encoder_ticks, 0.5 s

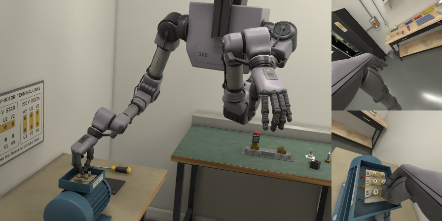R joints -22 23 102 -1 -47 38, 355 -428 215, 0 0 -100, 92 -39 0, 0, tips 16 40 124, 21 56 125, 5 53 125, -12 42 56, -28 40 51. L joints 42 -13 102 -36 -110 20, 564 263 599, 0 0 -100, -80 -61 0, 96, tips 15 12 123, 26 -105 124, 5 -106 125, -16 -106 122, -40 -102 103. Torso joints 719. Base. Camera 1638 436 883, -89 -37 -26, -40 91 7
1794,2308,3205,2041,1511,2483,0,16,40,124,21,56,125,5,53,125,-12,42,56,-28,40,51,2522,1902,3208,1635,800,2278,96,15,12,123,26,-105,124,5,-106,125,-16,-106,122,-40,-102,103,719,0,0,2048

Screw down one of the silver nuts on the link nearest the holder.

1937,2151,3100,1726,1182,2997,0,17,56,118,20,45,121,5,43,120,-11,41,57,-27,39,51,2523,1902,3207,1635,800,2278,96,15,12,123,26,-105,124,5,-106,125,-16,-106,122,-40,-102,103,719,0,0,2048
